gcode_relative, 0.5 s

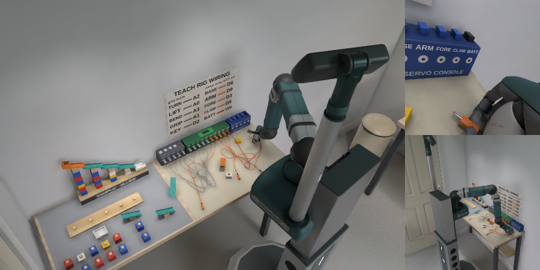R 528 -280 1, 26 17 -95, 55 -83 0, 0, tips 18 35 105, 19 56 108, 7 45 64. Base. Camera -348 838 1449, 53 -45 -71, -63 -77 1

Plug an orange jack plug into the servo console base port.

G91 G1 X10.7 Y21.0 Z57.6 A10.2 B1.7 C-8.7 S0.0
M100 (thumb) 0.0 1.6 -0.5
M100 (index) -0.4 -1.2 -0.8
M100 (middle) 0.0 0.0 -0.9
